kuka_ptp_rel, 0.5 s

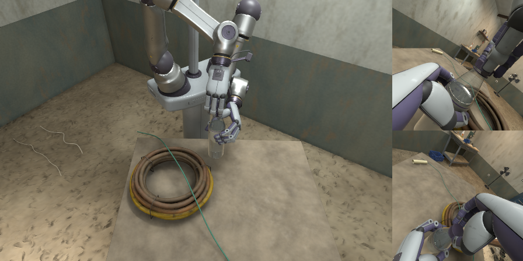R joints -25 14 121 -65 63 110, 474 -235 231, -1 -1 -100, 66 -75 0, 23, tips 10 33 135, 24 71 137, 6 74 138, -13 69 134. L joints -43 56 116 -3 -52 64, 478 -254 129, 0 -94 -33, -100 1 -1, 42, tips 16 -18 136, 25 -75 138, 5 -78 137, -15 -82 133. Camera 1031 -720 842, -59 41 -70, 57 82 0

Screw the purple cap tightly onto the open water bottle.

R: PTP_REL {A1 0.36, A2 -0.48, A3 0.71, A4 -0.85, A5 -1.31, A6 -1.13}
R: GRIP(8.2)
R: SET_thumb({thumb_x 0.2, thumb_y -4.0, thumb_z 3.1})
R: SET_index({index_x 0.0, index_y 1.9, index_z 0.6})
R: SET_middle({middle_x 0.0, middle_y 1.9, middle_z 0.5})
L: PTP_REL {A1 0.00, A2 -0.11, A3 -0.08, A4 -0.48, A5 0.11, A6 0.11}
L: GRIP(27.5)
L: SET_thumb({thumb_x 0.4, thumb_y 5.4, thumb_z 2.8})
L: SET_index({index_x 1.0, index_y -2.4, index_z 0.8})
L: SET_middle({middle_x 0.0, middle_y -1.9, middle_z 1.3})
L: SET_ring({ring_x -1.0, ring_y 0.1, ring_z -0.3})
